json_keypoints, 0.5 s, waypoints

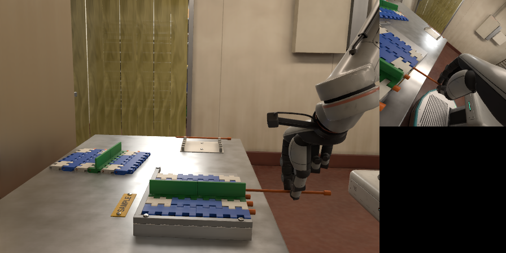R 408 146 39, 1 -18 -98, 2 -98 18, 3, tips 21 55 176, 30 79 176, 8 78 176, -14 57 94, -31 56 84. Base. Camera 612 892 315, 4 -98 -19, -100 -4 2
{"arm": {"points": [407.2, 168.3, 156.8, 407.7, 157.5, 36.7, 408.1, 135.2, 40.8], "thumb": [21.4, 54.6, 175.7], "index": [30.5, 78.5, 175.5], "middle": [8.0, 78.5, 175.5], "ring": [-14.2, 57.4, 93.5], "little": [-30.7, 55.8, 84.2]}, "base": [0.0, 0.0, 0.000]}

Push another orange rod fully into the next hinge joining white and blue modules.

{"arm": {"points": [445.3, 168.6, 156.7, 444.6, 157.0, 36.8, 444.8, 137.3, 40.4], "thumb": [21.6, 58.5, 174.7], "index": [30.8, 77.2, 175.1], "middle": [7.9, 77.8, 175.3], "ring": [-14.2, 57.5, 93.8], "little": [-30.4, 55.8, 84.2]}, "base": [0.0, -0.1, 0.000]}
